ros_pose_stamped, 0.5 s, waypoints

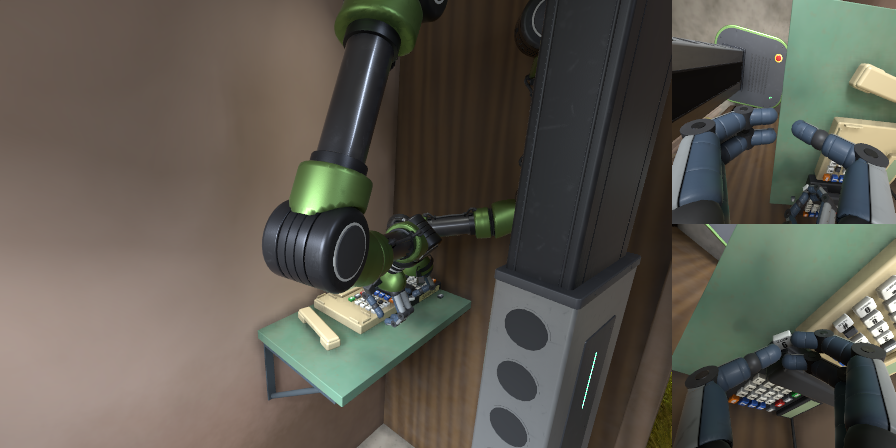R 319 -129 861, 20 -5 -98, 57 82 7, 4, tips 0 -12 129, 12 15 132, -12 5 129. L 197 96 928, 0 0 -100, 99 15 0, 14, tips 0 16 130, 12 -15 131, -12 -14 130. Base. Camera -318 615 1392, 77 -56 -30, -59 -81 0
right_pose: {position: {x: 0.3192, y: -0.1289, z: 0.8613}, orientation: {x: 0.302, y: 0.947, z: 0.005, w: 0.105}}
right_gripper: {position: 0.0043}
right_thumb: {thumb_x: 0.0000, thumb_y: -0.0117, thumb_z: 0.1290}
right_index: {index_x: 0.0115, index_y: 0.0149, index_z: 0.1321}
right_middle: {middle_x: -0.0115, middle_y: 0.0046, middle_z: 0.1286}
left_pose: {position: {x: 0.1972, y: 0.0961, z: 0.9277}, orientation: {x: 0.651, y: 0.759, z: -0.002, w: 0.000}}
left_gripper: {position: 0.0139}
left_thumb: {thumb_x: 0.0000, thumb_y: 0.0163, thumb_z: 0.1300}
left_index: {index_x: 0.0115, index_y: -0.0148, index_z: 0.1309}
left_middle: {middle_x: -0.0115, middle_y: -0.0144, middle_z: 0.1302}
base: {forward: 0.0000, left: 0.0000, turn_left: 0.000}

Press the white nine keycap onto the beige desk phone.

right_pose: {position: {x: 0.3876, y: -0.0638, z: 0.8540}, orientation: {x: 0.073, y: 0.993, z: 0.016, w: 0.087}}
right_gripper: {position: 0.0000}
right_thumb: {thumb_x: 0.0000, thumb_y: -0.0068, thumb_z: 0.1261}
right_index: {index_x: 0.0115, index_y: 0.0069, index_z: 0.1284}
right_middle: {middle_x: -0.0115, middle_y: 0.0049, middle_z: 0.1286}
left_pose: {position: {x: 0.1978, y: 0.0966, z: 0.9274}, orientation: {x: 0.651, y: 0.759, z: -0.003, w: 0.000}}
left_gripper: {position: 0.0146}
left_thumb: {thumb_x: 0.0000, thumb_y: 0.0165, thumb_z: 0.1307}
left_index: {index_x: 0.0115, index_y: -0.0147, index_z: 0.1309}
left_middle: {middle_x: -0.0115, middle_y: -0.0147, middle_z: 0.1304}
base: {forward: 0.0002, left: 0.0000, turn_left: 0.000}
